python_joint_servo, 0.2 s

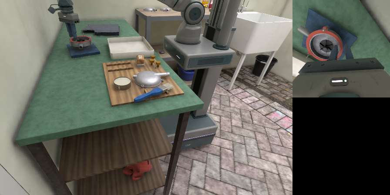R joints 13 61 3 45 -4 73 -59, 743 -151 905, 0 -2 -100, 75 -67 1, 23. Torso joints 494. Base. Camera 577 917 1195, -22 -77 -60, -97 25 3
arm.servo_j([0.232, 1.071, 0.052, 0.794, -0.064, 1.272, -1.031])
arm.gripper.move(0.023)
torso.move(0.494)
base.move(0.000, 0.000, 0.000)

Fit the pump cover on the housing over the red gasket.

arm.servo_j([0.232, 1.068, 0.052, 0.790, -0.064, 1.279, -1.031])
